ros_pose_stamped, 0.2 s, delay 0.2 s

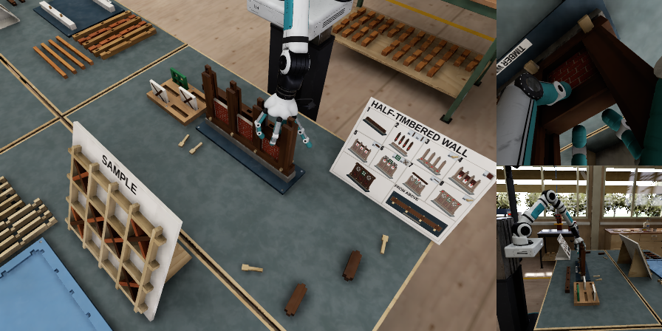R 536 363 181, 30 1 -95, 95 -1 30, 51, tips 0 -28 146, 116 -38 126, 21 29 147, -21 29 147, -115 -38 127. Base. Camera 1117 806 1007, -43 -41 -81, -68 73 -1
pose: {position: {x: 0.5356, y: 0.3625, z: 0.1814}, orientation: {x: 0.701, y: 0.697, z: 0.110, w: 0.104}}
gripper: {position: 0.0510}
thumb: {thumb_x: 0.0000, thumb_y: -0.0282, thumb_z: 0.1464}
index: {index_x: 0.1159, index_y: -0.0379, index_z: 0.1259}
middle: {middle_x: 0.0211, middle_y: 0.0295, middle_z: 0.1467}
ring: {ring_x: -0.0213, ring_y: 0.0292, ring_z: 0.1468}
little: {little_x: -0.1154, little_y: -0.0376, little_z: 0.1266}
base: {forward: 0.0000, left: 0.0000, turn_left: 0.000}

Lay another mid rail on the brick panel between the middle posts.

pose: {position: {x: 0.4986, y: 0.3622, z: 0.2410}, orientation: {x: 0.701, y: 0.697, z: 0.110, w: 0.104}}
gripper: {position: 0.0513}
index: {index_x: 0.1161, index_y: -0.0380, index_z: 0.1259}
middle: {middle_x: 0.0214, middle_y: 0.0296, middle_z: 0.1473}
ring: {ring_x: -0.0213, ring_y: 0.0294, ring_z: 0.1467}
little: {little_x: -0.1155, little_y: -0.0376, little_z: 0.1265}
